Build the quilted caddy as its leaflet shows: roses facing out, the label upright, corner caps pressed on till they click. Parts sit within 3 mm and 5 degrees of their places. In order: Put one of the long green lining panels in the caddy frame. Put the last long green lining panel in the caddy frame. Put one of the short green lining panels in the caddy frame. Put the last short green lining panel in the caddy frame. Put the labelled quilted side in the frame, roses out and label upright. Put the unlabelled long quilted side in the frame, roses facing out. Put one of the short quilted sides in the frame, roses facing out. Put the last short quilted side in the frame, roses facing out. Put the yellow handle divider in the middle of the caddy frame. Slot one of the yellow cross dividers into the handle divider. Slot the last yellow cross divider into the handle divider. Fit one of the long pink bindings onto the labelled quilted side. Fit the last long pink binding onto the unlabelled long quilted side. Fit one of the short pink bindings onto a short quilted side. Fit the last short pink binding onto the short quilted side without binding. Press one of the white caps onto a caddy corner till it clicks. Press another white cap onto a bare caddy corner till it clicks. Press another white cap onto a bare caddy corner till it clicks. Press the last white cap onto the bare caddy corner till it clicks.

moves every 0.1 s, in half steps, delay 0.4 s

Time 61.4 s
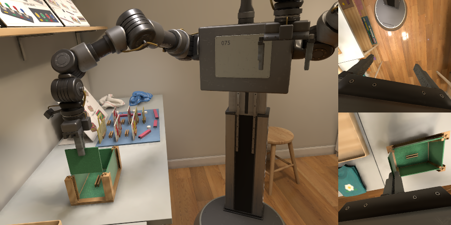C521 R422600424500600500495500600003e474507453 L582542426500600500591500459110e644463413

R500516500
R500508500
hold
hold
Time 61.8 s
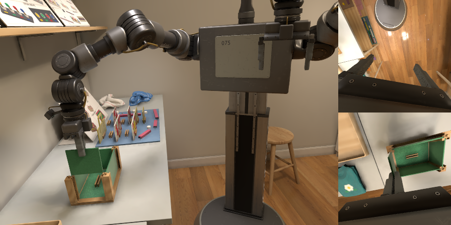C521 R422602425500600500495500600003e474508452 L582542426500600500591500459110e644463413

R500518500
R498540501e496536493
R498566501e492556492
R498578501e494566491
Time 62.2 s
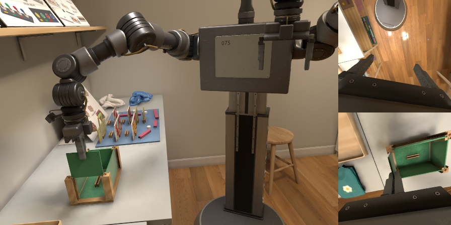C521 R422603425500600500495500600003e474509452 L582542426500600500591500459110e644463413

R500582500e491562496
R500572500498500501500
R500552500
R502536501
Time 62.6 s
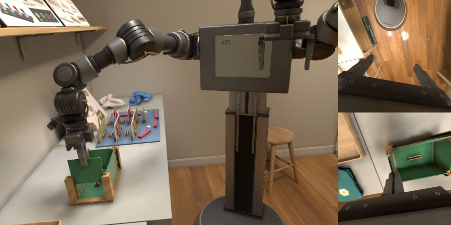C521 R422614425500600501495499600003e473518451 L582542426500600500591500459110e644463413

R500518500
hold
hold
hold
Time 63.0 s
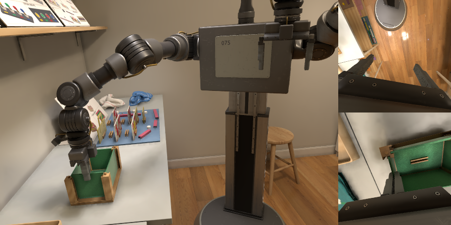C521 R422625425500600500495500600003e471526451 L582542426500600500591500459110e644463413

R500498500500500500525
hold
hold
hold
hold
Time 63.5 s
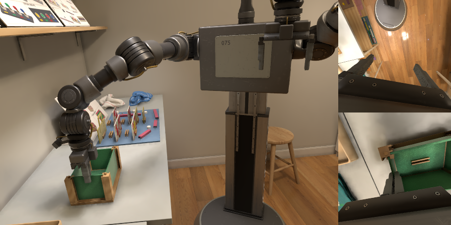C521 R422626425500600500495500600003e471527451 L582542426500600500591500459110e644463413

hold
R501488502
R500468500
R502450508e515468494
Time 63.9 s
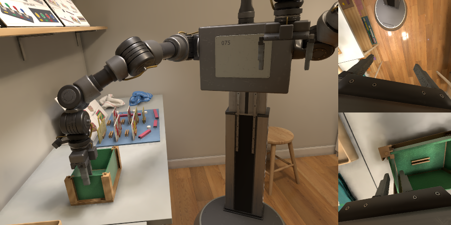C521 R422626425500600500495500600028e471527451 L582542426500600500591500459110e644463413

R504444522500498500500
R510454551500492500500
R514470583500484500500
R517484609502474499500
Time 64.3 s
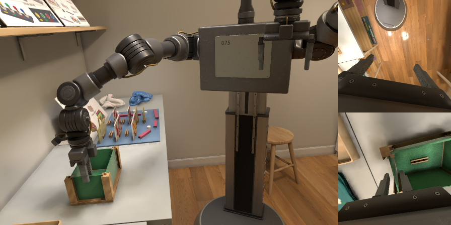C521 R422621425500600500495500600028e472524450 L581542426500600500591500459110e644463413

R516492616502464499500
R518496613502458499500
R516498614500456500500
R515498612500456500500
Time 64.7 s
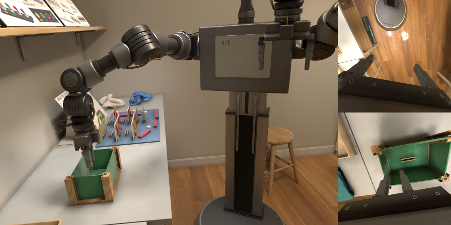C521 R424614439499600500486500599028e479518448 L582542426500600500591500459110e644463413

R516498614502456499500
R518498613502456499500e476500511
R515498612502458499500e460484521
R517498611501458498500e450480528
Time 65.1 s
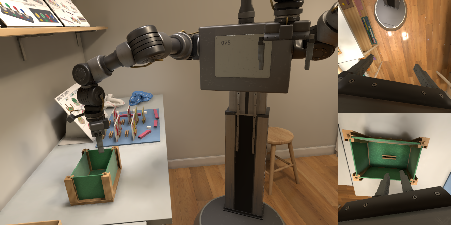C521 R427614458499600499462500592028e482518447 L582542426500600500591500459110e644463413

R515498612501456498500
R518498613502456499500
R517496611502456499500
R518498613500456500500e425490553
